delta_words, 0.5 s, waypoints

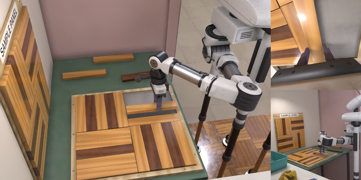R 102 917 933, 2 99 -13, -16 13 98, 44. Base. Camera 977, 0 67 75, 100 0 0

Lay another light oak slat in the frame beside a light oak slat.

R right 1 down 10 near 4 tipaway 1 close 9 B500500500
